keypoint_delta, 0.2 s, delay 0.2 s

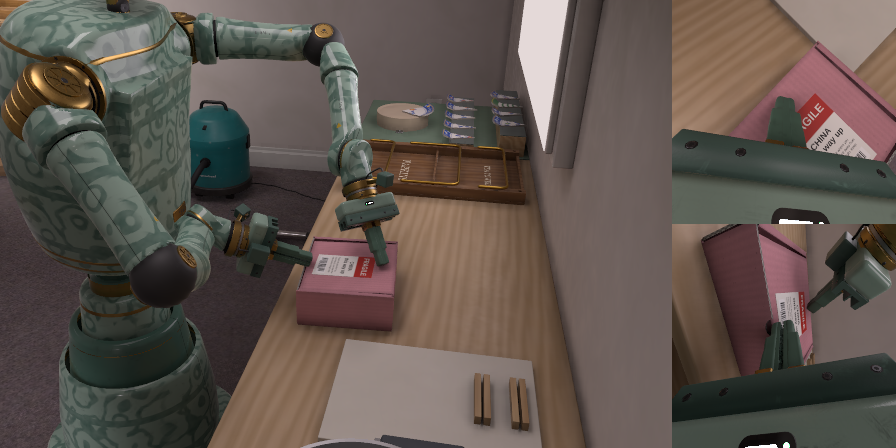R -57 639 1103, 92 36 12, 36 -93 4, 2. L 90 635 1094, 29 76 -59, -91 3 -41, 0. Base. Camera 726, 0 46 89, 100 0 0

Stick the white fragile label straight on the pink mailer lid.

R487494500496509500502498500 L483493501495501498503501502 B500500500
